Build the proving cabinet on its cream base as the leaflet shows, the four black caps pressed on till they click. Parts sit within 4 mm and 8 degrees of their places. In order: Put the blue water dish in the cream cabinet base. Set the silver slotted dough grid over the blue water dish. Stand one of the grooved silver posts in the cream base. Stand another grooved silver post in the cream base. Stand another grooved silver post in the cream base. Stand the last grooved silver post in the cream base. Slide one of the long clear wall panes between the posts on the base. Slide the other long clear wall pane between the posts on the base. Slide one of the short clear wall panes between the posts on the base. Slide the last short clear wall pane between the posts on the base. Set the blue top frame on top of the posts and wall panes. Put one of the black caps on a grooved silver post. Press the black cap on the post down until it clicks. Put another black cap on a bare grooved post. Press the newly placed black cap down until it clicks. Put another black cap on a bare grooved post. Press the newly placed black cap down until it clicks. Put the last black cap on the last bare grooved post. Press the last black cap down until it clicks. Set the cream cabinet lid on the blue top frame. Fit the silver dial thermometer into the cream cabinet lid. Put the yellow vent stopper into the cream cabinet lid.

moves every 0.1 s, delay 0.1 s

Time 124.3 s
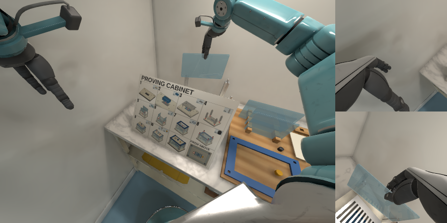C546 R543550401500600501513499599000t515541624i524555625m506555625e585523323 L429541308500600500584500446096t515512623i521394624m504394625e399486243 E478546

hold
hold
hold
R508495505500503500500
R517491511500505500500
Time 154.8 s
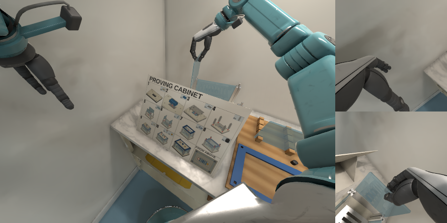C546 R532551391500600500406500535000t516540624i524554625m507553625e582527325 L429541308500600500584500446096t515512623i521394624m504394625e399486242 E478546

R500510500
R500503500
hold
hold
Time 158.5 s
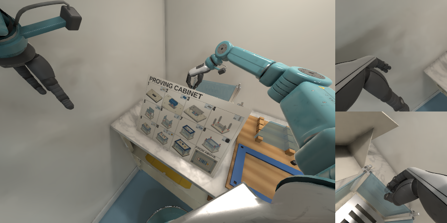C546 R532590391498600500404498528000t516540624i524554625m507553625e588545323 L429541308500600500584500446096t515512623i521394624m504394625e399486242 E478546

hold
Rt500513496m498492496
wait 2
Rt500507498i499497499m500496498
Rt501500500i500499500m501500500
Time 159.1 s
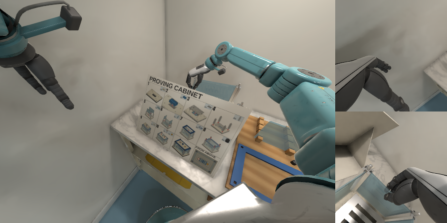C546 R532590391498600500404498528000t515539624i524555625m506554625e588545323 L429541308500600500584500446096t515512623i521394624m504394625e399486243 E478546

R500501500t500499500i500501500m501501500
Rt500498500i500502500m500502500
Ri500503500m500502500
Rt500498500i500503500m500503500
Rt500495500i500505500m500506500
Rt500495500
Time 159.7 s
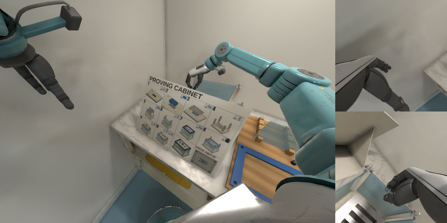C546 R532590391498600500404498528005t516537625i524558625m507556625e588545323 L429541308500600500584500446096t515512623i521394624m504394625e399486242 E478546

hold
Rt500498500m499502500
hold
hold
hold
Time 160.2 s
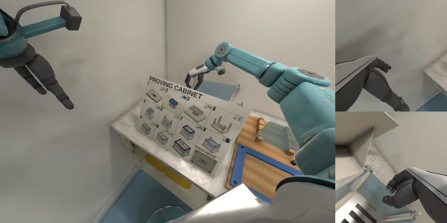C546 R532590391498600500404498528015t515532625i524562625m506562625e588545323 L429541308500600500584500446096t515512623i521394624m504394625e399486242 E478546

hold
R500494500t500495500i500505500m500504500
R500485500
R498476499500502500500
R495471497500506500500t500499500i500501500
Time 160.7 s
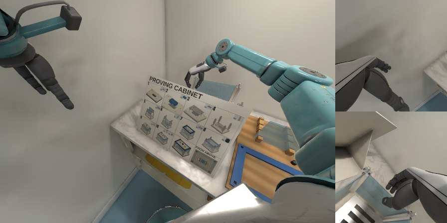C546 R532586391498600500404498529023t515528625i524566625m506566625e588544323 L429541308500600500584500446096t515512623i521394624m504394625e399486242 E478546

R492474495500510500500
R490483494500513501500e510489495
R489492493500513501500
R490497493500512500500
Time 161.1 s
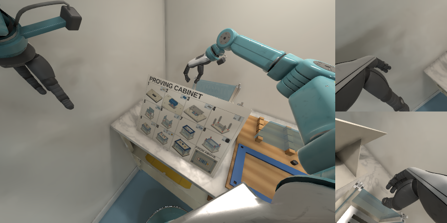C546 R528577389497600501410497543024t515527625i524566625m506566625e590539322 L429541308500600500584500446096t515512623i521394624m504394625e399486242 E478546

R492499494500510500500
R493499496500509500500
R496500498500506500500
R498500499
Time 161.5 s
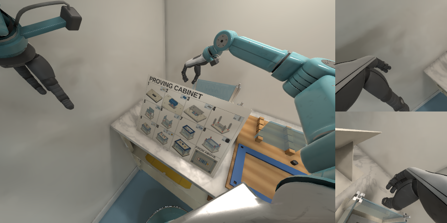C546 R525576387498600501417497556024t515527625i524566625m506566625e593538320 L429541308500600500584500446096t515512623i521394624m504394625e399486243 E478546

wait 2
B499500499
B497498493
B494494481
B490490468
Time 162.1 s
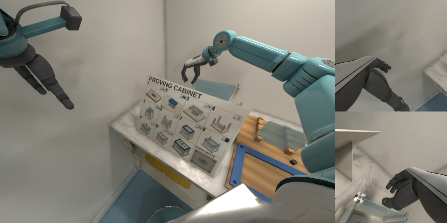C546 R525576387498600501417498556024t515527625i524566625m506566625e593538320 L429541308500600500584500446096t515512623i521394624m504394625e400486242 E478546

B485487455
B481485445
B478482437
B477480431
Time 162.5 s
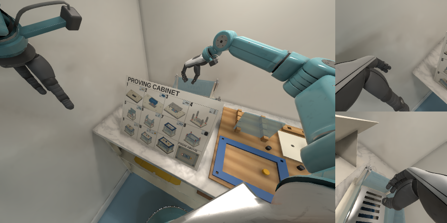C546 R525576387498600501417498556024t515527625i524566625m506566625e593538320 L429541308500600500584500446096t515512623i521394624m504394625e399486242 E478546

B476480428
B475480427
B475480429
B477481433
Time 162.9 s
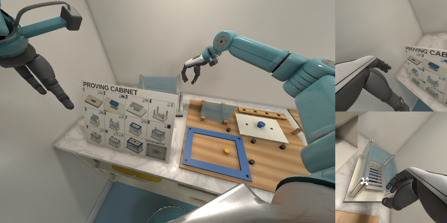C546 R525576387498600501417497556024t515527625i524566625m506566625e593538320 L429541308500600500584500446096t515512623i521394624m504394625e399486242 E478546

B480483440
B483486449
B487489459
B491492472
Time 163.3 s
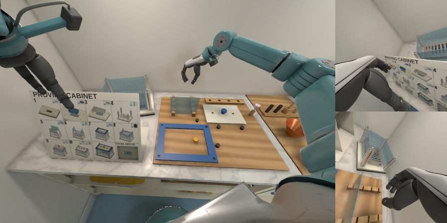C546 R525576387497600501417497556024t515527625i524566625m506566625e593538320 L429541308499600500584500446096t515512623i521394624m504394625e399486242 E478546

B495496485
hold
hold
hold
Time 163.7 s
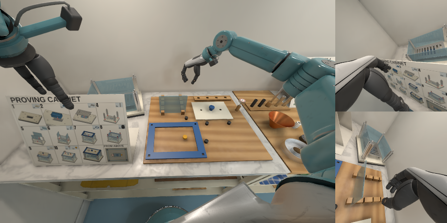C546 R525576387497600501417497556024t515527625i524566625m506566625e593538320 L429541308499600500584500446096t515512623i521394624m504394625e399486243 E478546

hold
hold
hold
hold
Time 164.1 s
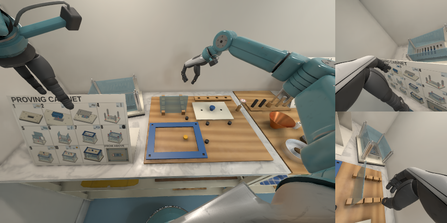C546 R525576387498600501417497556024t515527625i524566625m506566625e593538320 L429541308500600500584500446096t515512623i521394624m504394625e399486242 E478546

R498501498500503500500
R495502496500507500500
R491503495500511500500
R489504493500514500500
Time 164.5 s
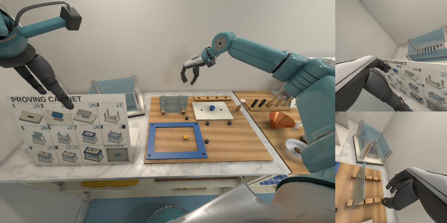C546 R523577386498600501421497562024t515527625i524566625m506566625e593538320 L429541308500600500584500446096t515512623i521394624m504394625e399486242 E478546

R488505492500516499500
R487505491500517499500
R486505491499518500500
R487505491499518500500
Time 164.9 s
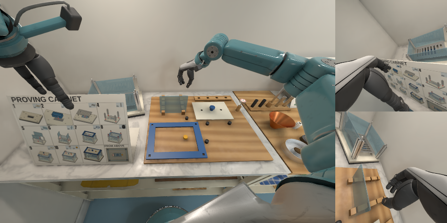C546 R518579382499600501438498579024t515527625i524566625m506566625e593537320 L429541308500600500584500446096t515512623i521394624m504394625e399486242 E478546

R487505491500518500500
R487506491500517500500
R487506491500517500500e487498507
R487505492500518500500e484496508
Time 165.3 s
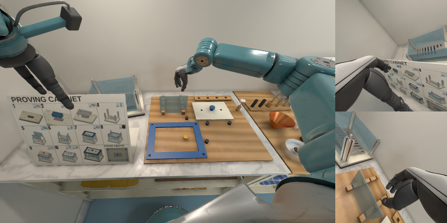C546 R513581378500600501461499592024t515527625i524566625m506566625e589537323 L429541308500600500584500446096t515512623i521394624m504394625e399486243 E478546

R487505492500517500500
R487505492499516500500
R490506493499514499500
R491505494499512500500
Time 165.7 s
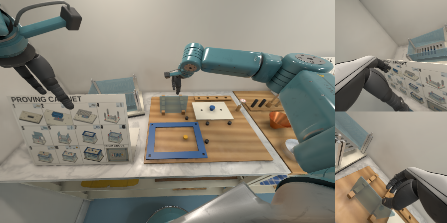C546 R507583375500600501484499599024t515527625i524566625m506566625e582536326 L429541308500600500584500446096t515512623i521394624m504394625e399486243 E478546

R493505495499509500500
R495504497500507500500
hold
R499501499500501500500
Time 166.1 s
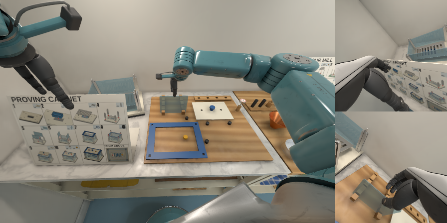C546 R505585373500600500497500600024t515527625i524566625m506566625e577537328 L429541308500600500584500446096t515512623i521394624m504394625e399486243 E478546

R500500500
hold
R500501500
R500510500
R500519501t500504500i500497500m500498500
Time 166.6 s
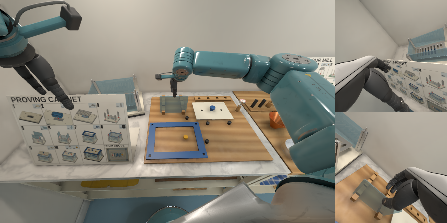C546 R505586373500600500497500600024t515527625i524566625m506566625e577537328 L429541308500600500584500446096t515512623i521394624m504394625e399486242 E478546

R500521502t500506500i500495500m500496500
R500518501t500506500i500495500m500496500
R500510500t500505500i500495500m500496500
Rt500505500i500495500m500496500
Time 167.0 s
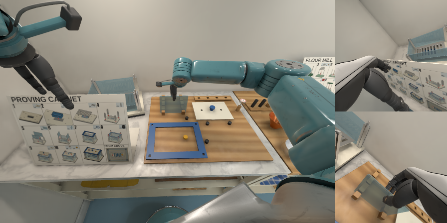C546 R505594373500600500497500600014t515533625i524562625m506562625e576541328 L429541308500600500584500446096t515512623i521394624m504394625e399486242 E478546

Rt500505500i500495500m500496500
Rt500505500i500494500m500496500
Rt500505500i500494500m500496500
Rt500505500i500494500m500496501
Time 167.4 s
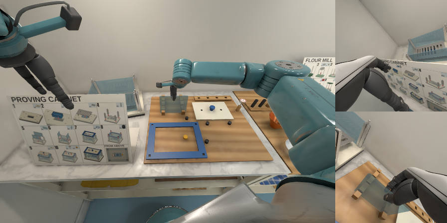C546 R505594373500600500497500600003t516538625i524556626m506558625e576541328 L429541308500600500584500446096t515512623i521394624m504394625e399486242 E478546

Rt500500499i499499499m500496500
Rm500495500
Rt500508498i499495499m500499499
Rt501515496i499492498m500498498
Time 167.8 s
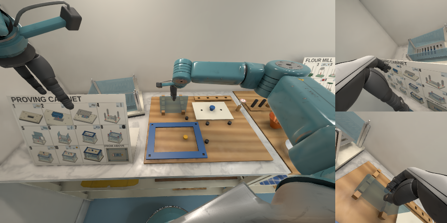C546 R505594373500600500497500600001t515537625i524554625m506553626e577541328 L429541308500600500584500446096t515512623i521394624m504394625e399486242 E478546

R500498500t501520493i498489496m500495496
R500488500m500493496e500491500
R500474501500499500500i496489496
R505462501500495500500
